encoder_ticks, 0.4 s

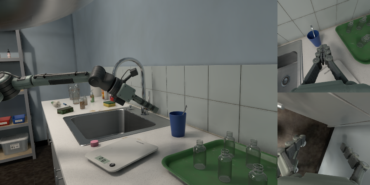R joints -29 11 -3 113 0 -70 1, 326 -269 382, 25 -10 -96, 12 -98 13, 116. L joints -37 131 51 95 90 -44 39, 721 251 1060, 82 -14 -56, -17 -99 0, 0. Torso joints 231. Camera 327 -370 1236, 47 87 -15, 88 -48 -5
1724,2171,2017,3329,2051,1256,2058,116,1625,3544,2627,3132,3077,1551,2495,0,231

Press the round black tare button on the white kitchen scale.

1723,2171,2017,3329,2051,1255,2058,116,1697,3584,2649,3174,3273,1326,2460,0,231
